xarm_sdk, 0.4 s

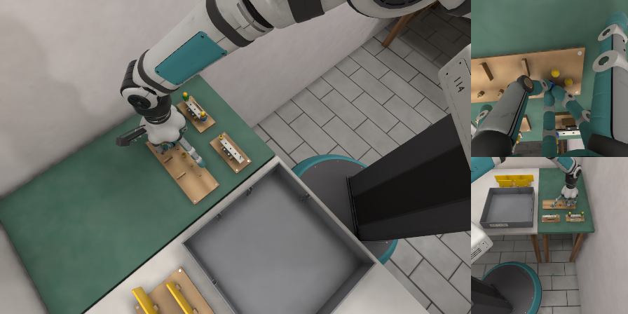R 713 -72 807, -1 -1 -100, -33 -95 1, 5, tips 0 -10 145, 103 -34 138, 7 8 145, -6 8 146, -105 -34 136. Camera 560 228 1458, -3 -37 -93, -100 -1 4
arm.set_servo_cartesian([713.4, -71.7, 807.0, 179.6, 0.2, -19.0])
arm.set_gripper_position(25)
arm.move_thumb(0.0, -9.6, 145.2)
arm.move_index(103.2, -33.7, 137.5)
arm.move_middle(7.2, 8.4, 144.9)
arm.move_ring(-6.4, 8.2, 145.7)
arm.move_little(-104.7, -34.0, 136.2)

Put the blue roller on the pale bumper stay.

arm.set_servo_cartesian([696.5, -67.7, 836.1, 179.9, 0.1, -13.8])
arm.set_gripper_position(0)
arm.move_thumb(0.0, -4.3, 142.2)
arm.move_index(100.5, -32.6, 138.8)
arm.move_middle(4.3, 6.6, 143.0)
arm.move_ring(-1.9, 2.8, 142.1)
arm.move_little(-95.9, -31.2, 141.9)
